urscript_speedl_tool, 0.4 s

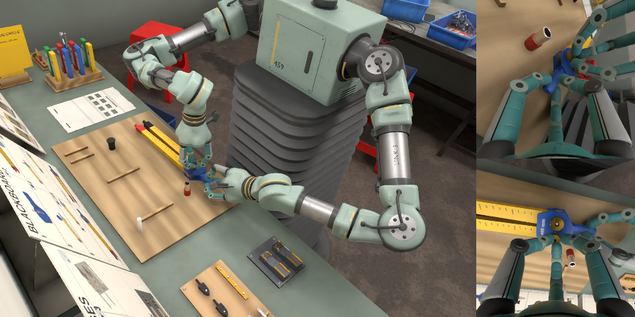R -57 726 778, 0 100 -1, 41 0 -91, 9, tips 0 -12 146, 12 12 148, -7 6 145. L -1 756 740, -65 50 58, -36 -87 34, 14, tips 0 15 147, 14 -8 147, -13 -7 147. Base. Camera 1586, 7 67 74, 100 -10 0

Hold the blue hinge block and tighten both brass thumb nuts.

speedl(in_tool([-0.001, 0.001, -0.022, -0.01, 0.00, -0.17]), a=5) # right
rq_move(188) # right
set_thumb([0.000, -0.026, 0.001]) # right
set_index([0.009, -0.007, -0.006]) # right
set_middle([-0.027, 0.016, -0.001]) # right
speedl(in_tool([0.001, 0.000, 0.001, 0.00, 0.00, 0.00]), a=5) # left
rq_move(204) # left
set_thumb([0.000, 0.000, 0.000]) # left
set_index([0.000, -0.003, 0.000]) # left
set_middle([0.000, 0.000, 0.000]) # left
set_base([0.000, 0.000, 0.000])
